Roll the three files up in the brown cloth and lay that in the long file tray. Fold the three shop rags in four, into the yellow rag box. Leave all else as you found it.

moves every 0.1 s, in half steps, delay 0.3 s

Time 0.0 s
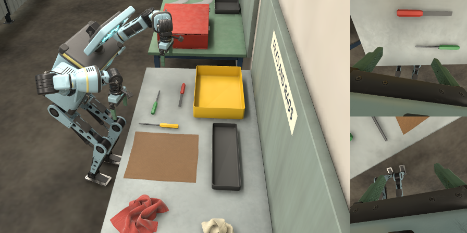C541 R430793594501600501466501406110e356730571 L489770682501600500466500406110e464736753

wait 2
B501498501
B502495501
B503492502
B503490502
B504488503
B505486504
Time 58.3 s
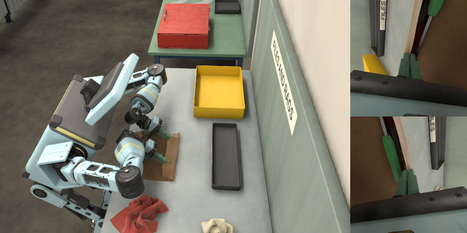C541 R489812524579561493561421495002e461761454 L492812564579562493439579506001e478767639

hold
hold
hold
hold
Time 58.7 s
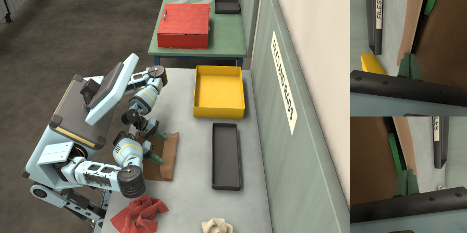C541 R486814524579561493561421495002e462762455 L489814564579561493439579505001e478768637

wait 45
R492500500502500508500 L492500502500500510500e499488504
R484500501502500518500e495500495 L484498501502500518500e496488509
R482500502501500522500e494492491 L482498502503500522500e496494509
R482502500501500522500e494492489 L482502502501500524500
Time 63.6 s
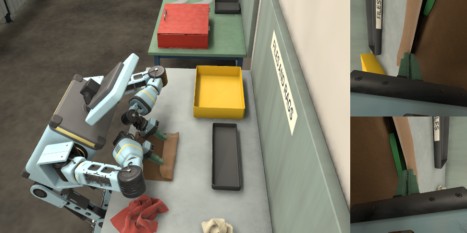C541 R485814524577564494563423495002e462762454 L488814564577564493436577506001e478767638

R482504500501500524500e494496489 L482506502501500524500
R482510502502500528500 L482510502502500526500
R482512502502500528500 L482512502502500528500
R484512500501500524500 L484512500502500526500
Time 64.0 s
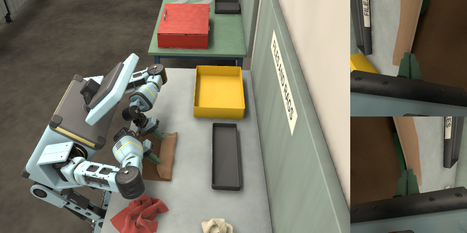C541 R481814524565576495576435494002e460761452 L484814565564577494424564507001e477766640

R490508500501500516500 L490508500501500516500
hold
hold
hold
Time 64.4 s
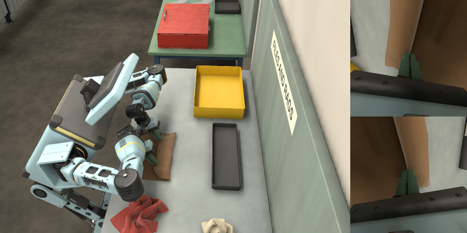C541 R478816524550586496586449493002e460762450 L481816565550587495414550508001e477768641

R496502499499500504510 L496500501501500504510
R492504500499500506512 L492502502502500508512
R490504500500500508500 L492502500500500508500
R492500500500500510508 L492500500500500510508
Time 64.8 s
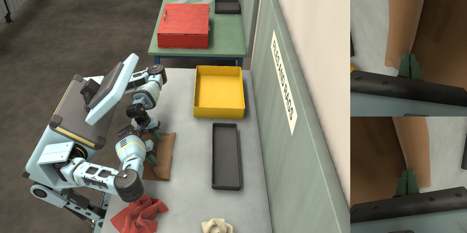C541 R477817524549587496587451493004e460762450 L481817565549587496413549508008e477768641

R494492499502502518500 L492494502501500516500
R492484502501500524508 L492484500501500524508
R492478502502500526500 L492476500502498528500
R494474499502500526515 L494472501502500526515
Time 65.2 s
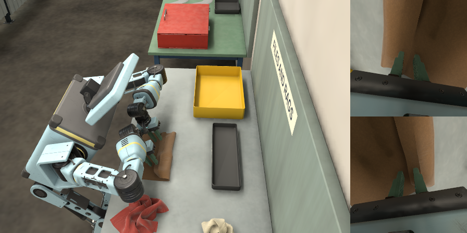C541 R476816524541591496591459492022e459763450 L479816565541591496409541509021e477768642

R496474499502500528500 L496474499502500528500
R500478500503500530516 L500480500503500530516
R510484500503500530500 L508484498502500528500
R516486499503500530516 L518484498502500528516
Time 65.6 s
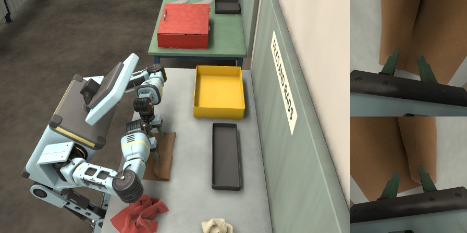C541 R474811525521598498597479492045e459762449 L477811565520598498403520509044e476767642

R522486499502500528500e506504509 L524484499503500530500
R528486498502500528516e507502515 L528486498503500530516e504500483
R534488497500500529500 L534490497502500528500e504488483
R536490498502500528500e507500515 L536492498502500526500e504484481
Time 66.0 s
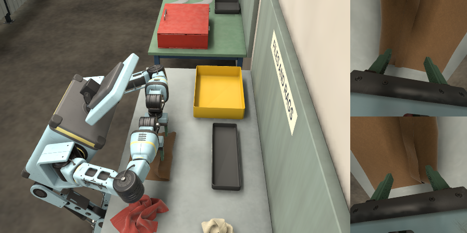C541 R477807524498600501600502492075e460763450 L481807565498600500400498509074e477768640

R522494499501500516500e510508516 L524494499501500516500e501488487
hold
R500500500
hold
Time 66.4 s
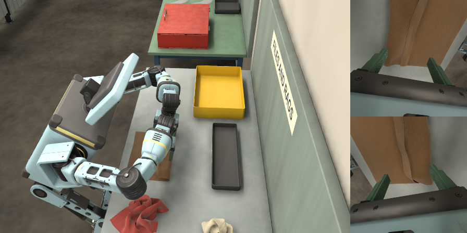C541 R484805524480598502598520492090e462764454 L487805564479598502403479509089e478766637

R502502500 L502502500
R504512499499500494500 L504514501498500492500
R506524501499500486500 L506526501499500484500
R506530501498500482500 L506530501500500482500
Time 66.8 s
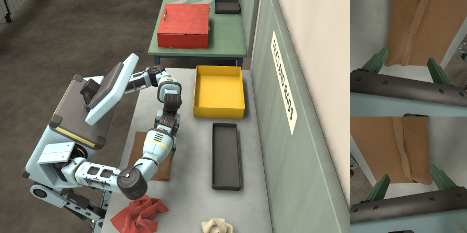C541 R484805524480598502598520492090e462765454 L487805564479598502403479509089e478766636

R508530498498500482500 L506530499498500482500
R508530498500500482500 L506530499498500482500
R506530501500500482500 L506530501499500484500
R502530500 L504528499500500490500
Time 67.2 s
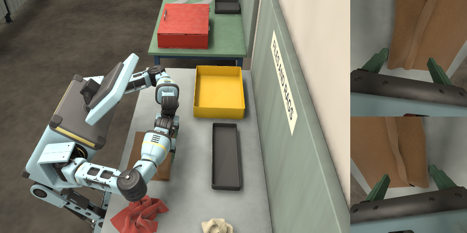C541 R485811524492600500599508492090e462766452 L489811564492600501401492509089e478767639

R500528500 L500526500
R502528500e499504496 L500526500
R500528500e500506498 L500524500e500506502
R500516500 L500516500
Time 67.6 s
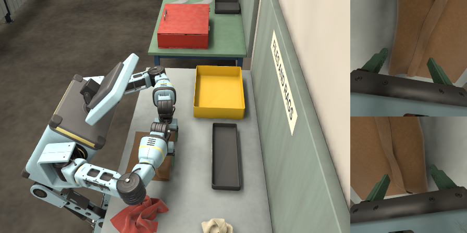C541 R486818524500600500600500492090e461769451 L489817564500600500400500509089e478770640

R500504500 L500504500
hold
hold
R502500500500500498494 L502500500500500500494
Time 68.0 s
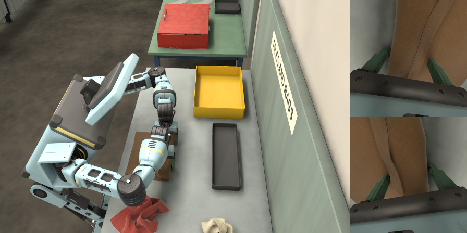C541 R486821524500600500600500492090e461770451 L490821564500600500400500509089e478771640

R506500499 L506500499
R508500500 L508500498500500500494
R508500500500500500494 L506500501
R506500501 L506500501500500500494
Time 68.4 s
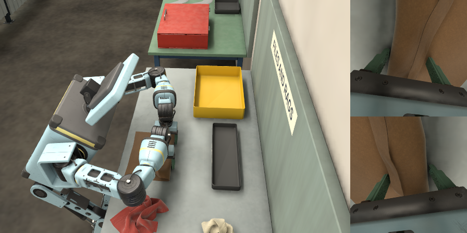C541 R487821523501600500600499492084e461770451 L490821564500600500400500509083e478771640

R504500499500500500494
R504500499 L504500499500500500494
R502500500500500500494
L502500500500500500494
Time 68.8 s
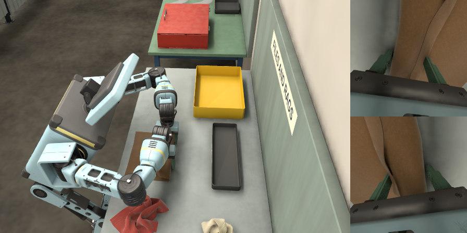C541 R488821523501600500600499492072e462770451 L491821564500600500400500509071e478771640

R500500500500500500494
L500500500500500500494
hold
L500500500500500500494
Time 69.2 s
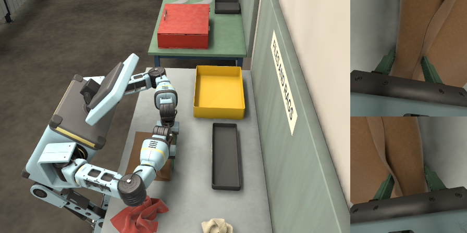C541 R489821523501600500600499492064e462770451 L492821564500600500400500509059e478771640

R500500500500500500494
L502500500500500500494
R500500500500500500494
L500500500500500500497
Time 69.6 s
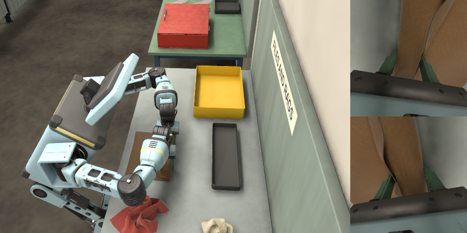C541 R489821523501600500600499492058e462770451 L492821564500600500400500509047e478771640

hold
hold
R500500500500500500494 L500500500500500500494
hold
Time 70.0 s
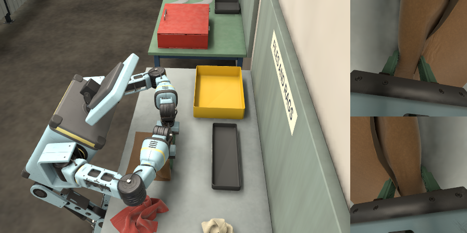C541 R489821523501600500600499492053e462770451 L492821564500600500400500509042e478771640

R500502500500500500496 L500500500500500500497
hold
R500500500
R500500500500500500494 L500500500500500500494
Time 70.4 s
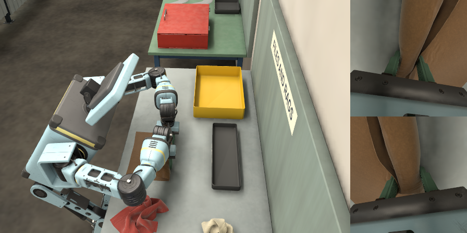C541 R489821523501600500600499492045e462770451 L492821564500600500400500509034e478771640

hold
L502502500500500500494
L502500500
hold
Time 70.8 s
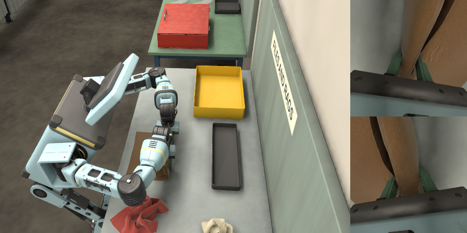C541 R488821523501600500600499491044e462770451 L492821564500600500400500509031e478771640

hold
L500500500500498500495
hold
L500500502500500500500
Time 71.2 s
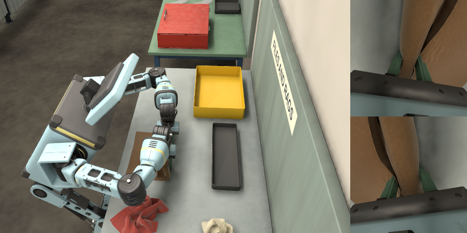C541 R489821524501600500600499491045e462770451 L492821564500600500400500509029e478771640

hold
hold
hold
hold
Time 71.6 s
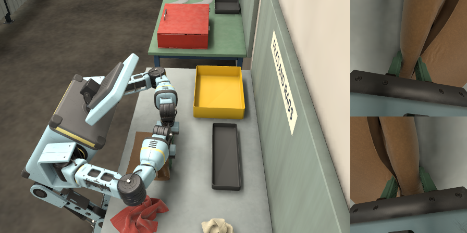C541 R488821524501600500600499492045e462770451 L492821564500600500400500509028e478771640

hold
L502500500500500500504
hold
L500498500500500500504
hold
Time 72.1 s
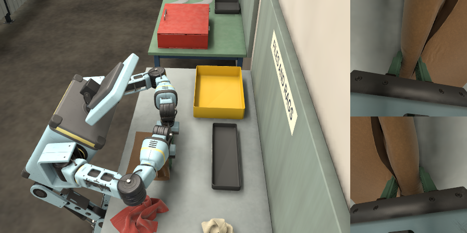C541 R488821524501600500600499492045e462770451 L492821564500600500400500509028e478771640

R502504498
R502504498500500498500
R503502497498500490500 L502498500500500490500
R504500499498500480500 L504494499500500480500
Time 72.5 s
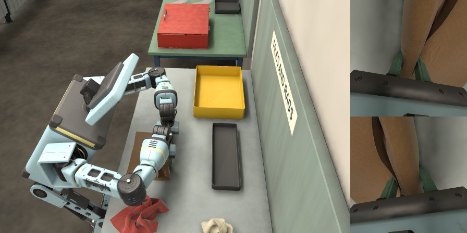C541 R488821524501600500600499492046e462770451 L492821564501600500400501509026e478771640

R504496499498500474500 L504492501499500476500
R506494499498500474500 L504490501496500474500
R508492498498500474500 L504490501496500474504
R506490499498502474500 L504490501499500476500
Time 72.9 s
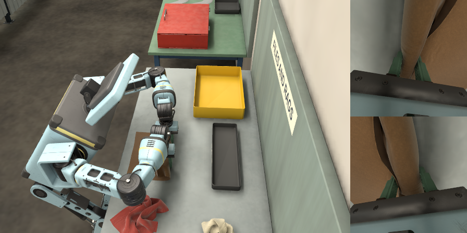C541 R489820524511599499599489492045e461768450 L492820564511599500401511509026e477770641

R506490499498502474500 L506492499499500476500
R508490498498502474500 L508492498499500476500
R510492498498502474500e498486498 L508492500499500476500e494486501
R510492500498500474500 L508492500498498474500
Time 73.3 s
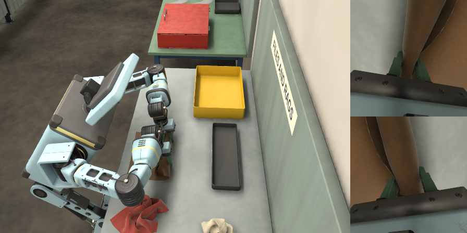C541 R490818523531595498595469493045e460767449 L494818564530595497405530509026e476768643

R508492498499500476500 L506492501496498474500
R510492498499502476500 L508494500497500476500
R512492497498502474500 L510494500499500476500
R512492499498502474500 L510494500499500476500
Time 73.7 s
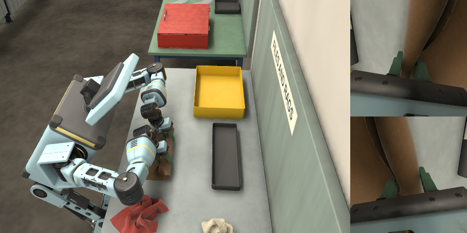C541 R492817523549587496587451493045e459765448 L496816563548587496413549508026e476766643

R512492499499502476500 L510494500498500474500
R512492499499502476500 L512494499498500474500
R512492499500500473500 L512496499499500476500
R512494499500500473500 L512496499499500476500
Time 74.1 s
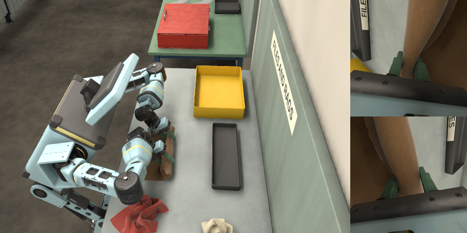C541 R495815523565576494576435494045e460765450 L498815563564576494424565507026e476766642

R512494499500502473500e506500507 L512496499499500476500e504496491
R512494499500502473500 L510494500499500476500e504498491
R512492499499500476500 L510494500498500474500e506504490
R512494497499500476500 L512496499498500474500
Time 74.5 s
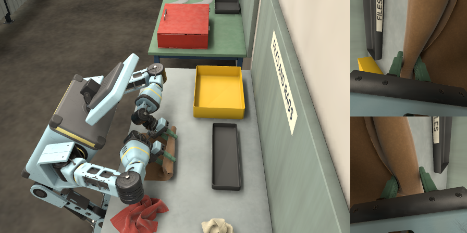C541 R497814523578562494562421496045e461765451 L501814563578562493438578506026e477766640

R512492499500502473500 L512494499499500476500
R510494500501502475500 L510498500499500478500
R506496499501500485500e502500510 L506500501499500486500
hold
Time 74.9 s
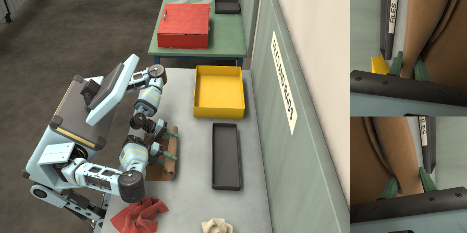C541 R500813522589545493545411497045e462767453 L503812563589545492455589504026e478768638

R500498500
hold
hold
hold
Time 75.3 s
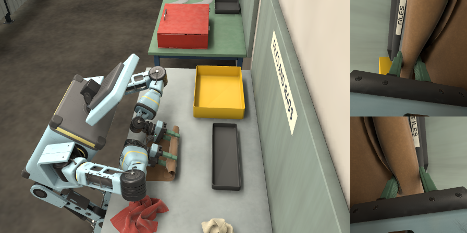C541 R501812522593537492537407498045e463767455 L505812563592537492463593503026e478769637

hold
hold
R498498498502502500510
R496496499502502500519
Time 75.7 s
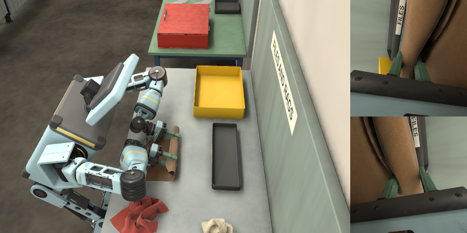C541 R501812522592537492537407498045e463767455 L505812563592537492463593503025e478769637

R494496501 L500498500500500500504
R496498501500500502500
R498500500501500514500
R498502498502500526500
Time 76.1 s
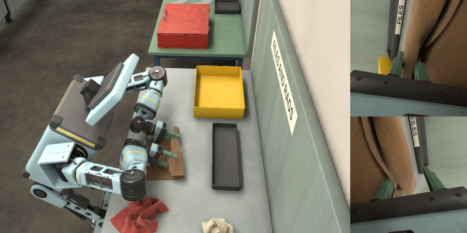C541 R501811522592537492537407497064e463767455 L505812563592538492462593504023e478769637

R496502499501500533500
R496502501501500533503
R498504500503500532500
R498504500503500534500e491488486
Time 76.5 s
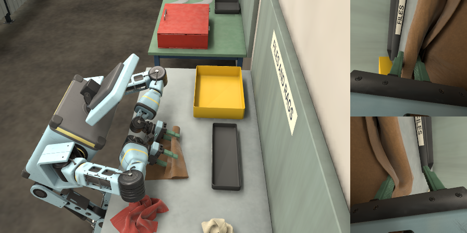C541 R500812522585552492552415496064e461765452 L505812563592538492462593504023e478769637

R496504499503500534500
R496504501503500532500
R498506500501500534500
R500504500501500533500
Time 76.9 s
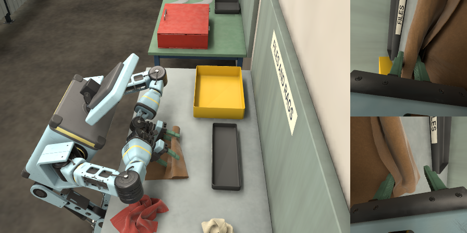C541 R499812522569572494572431494067e459763449 L505812563592538492463593503023e478768637

R500504498503500532500
R498504498503500534500
R498504500501500534500e504498507
R498504500501500533500
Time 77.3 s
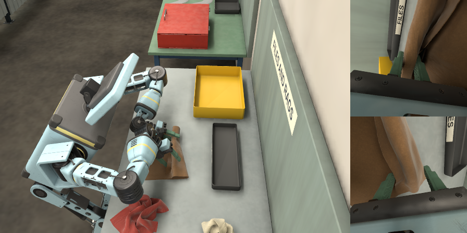C541 R499813522549587496587451493067e459763449 L505812563592538492462593504023e478768637

R498502500503500532500
R496504501503500532500
R496506501501500533500
R496504501501500533497
